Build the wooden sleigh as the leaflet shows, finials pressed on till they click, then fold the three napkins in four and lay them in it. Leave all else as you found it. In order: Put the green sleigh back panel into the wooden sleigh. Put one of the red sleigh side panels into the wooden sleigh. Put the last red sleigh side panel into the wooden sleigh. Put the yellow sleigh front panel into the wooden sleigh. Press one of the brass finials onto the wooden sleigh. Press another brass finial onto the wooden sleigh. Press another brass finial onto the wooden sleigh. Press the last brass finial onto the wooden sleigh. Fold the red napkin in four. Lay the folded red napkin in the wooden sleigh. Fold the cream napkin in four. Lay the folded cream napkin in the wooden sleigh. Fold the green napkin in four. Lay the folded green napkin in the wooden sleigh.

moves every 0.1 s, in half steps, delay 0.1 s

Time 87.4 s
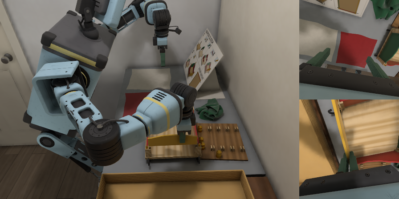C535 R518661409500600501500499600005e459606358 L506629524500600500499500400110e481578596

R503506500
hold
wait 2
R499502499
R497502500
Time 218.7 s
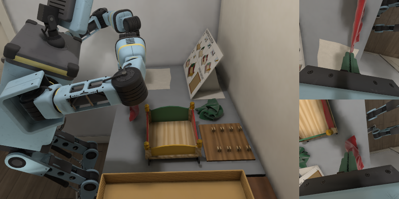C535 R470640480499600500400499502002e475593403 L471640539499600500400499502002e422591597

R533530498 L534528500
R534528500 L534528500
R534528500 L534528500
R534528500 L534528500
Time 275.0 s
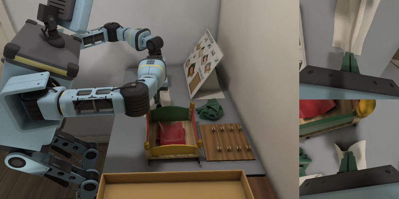C535 R496666484499600499400499502002e477608409 L498666541499600500400499501002e436607585

R534462500 L534462500
R535466501 L537466499
R537470499 L540470499501500499500
R538474498 L540474499
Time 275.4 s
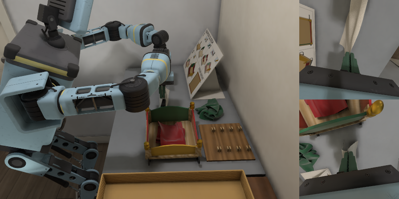C535 R503659484499600499400499502002e477604412 L505659541499600500400499501002e440604579

R537478499 L537478499
R530484501 L530482501
R520488500 L520488500
R510494498 L511494500
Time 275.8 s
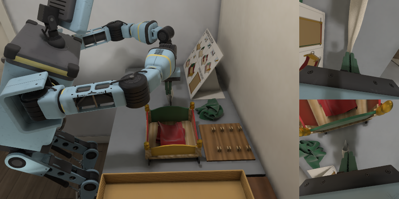C535 R510655484500600499400500502002e477602415 L512655541499600500400499501002e443603574

R503498500
hold
hold
hold
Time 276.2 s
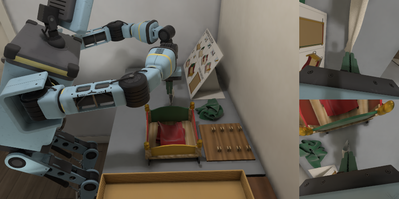C535 R510654484500600499400500502002e477602415 L512654541499600500400499501002e443603573

hold
hold
hold
hold
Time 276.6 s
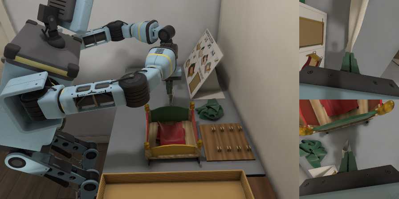C535 R510654484500600499400500502002e477602415 L512654541499600500400499501002e443603573

hold
hold
hold
hold
R496504499500500497500 L496504499500500497500
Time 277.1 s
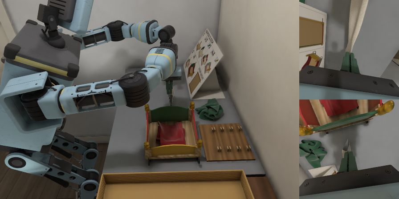C535 R510654484500600499400500502002e477602415 L512654541499600500400499501002e443603573

R491510497500500494500 L491510497500500494500
R486516495500500489500 L486516497498500490500
R483520495500500486500 L480520495498500487500
R479522496500500486500 L476522496500500486500e475504540
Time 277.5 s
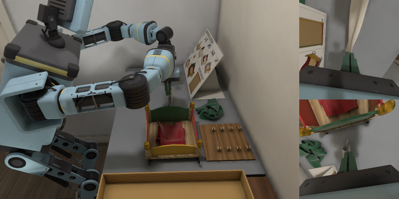C535 R508657484506600500400506502002e477603411 L510657540505600500400505501002e440604579

R476524496500500489500 L473522496500502486500e472500540
R472522498500500489500 L472522498498500487500e476506536
R470520499500500489500e500500489 L470522499498500490500
R472520500500500489500e498496487 L472520500498500490500
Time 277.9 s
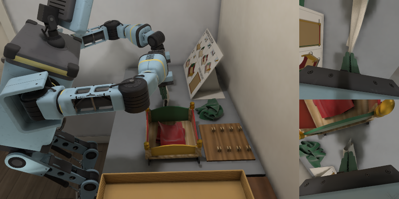C535 R502662483515599500401515502002e477604407 L504662539515599500401515501002e434606587

R472518500500500492500 L472518500498500490500
R472524500500500492500 L472524500500500492500
R475524500500500492500 L472524500500500492500
R475524500500500492500 L473524502500500492500
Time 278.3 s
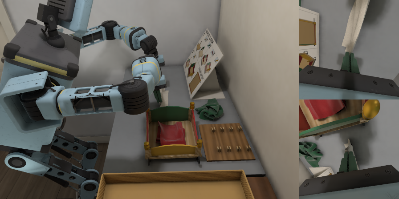C535 R496666483522598500402522502002e477605406 L498666539522598499402522501002e429607593

R475524500500500492500 L473526502500500492500
R475524500500500492500 L473526499500500492500
R475526500498500493500 L475524500501500493500
R472526500498500493500 L475524500500500494500
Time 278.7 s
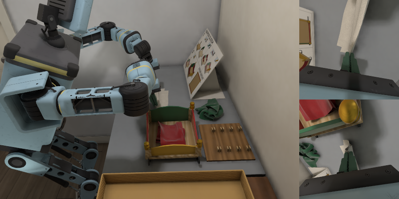C535 R491672483528596500404528502002e477607407 L493672539528596499404528501002e425610597

R473524502500500492500 L475524500498500493500
R475524500500500492500 L472524500500500492500
R473524499500500492500 L472524500500500492500
R472522500500500492500 L472524500500500492500
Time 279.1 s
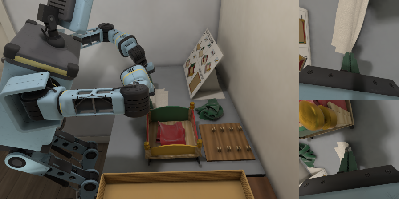C535 R485677483534594499406534502002e477610409 L487677539534594499406534501002e421613600

R472522500500498492500 L473522502500500492500
R472522500498498493500 L472522500498500493500
R472520500498500493500 L470522499500500494500
R469516500 L469518500501500496500
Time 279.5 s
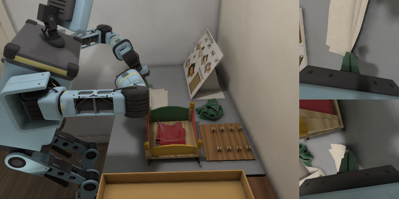C535 R479682483539592499408539501002e477612412 L481682540539592499408539501002e417617603

R472514500500500497500 L470514502500500497500
R476510502 L476508502
R483506500 L483506500
hold
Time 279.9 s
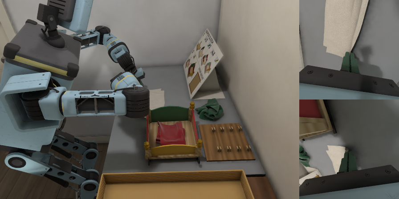C535 R473684484541591499409541501002e477614414 L475684540541591499409541501002e414618605

hold
R500500500 L500500500
hold
R500500500500500500522 L500500500500500500522
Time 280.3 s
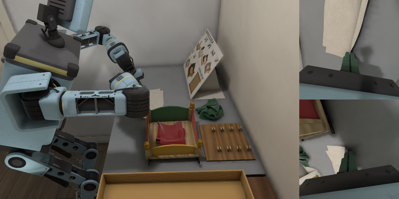C535 R473684483541591499409541501002e477615414 L475685540540591499409540501002e414618605

hold
hold
hold
R500498500 L500498500
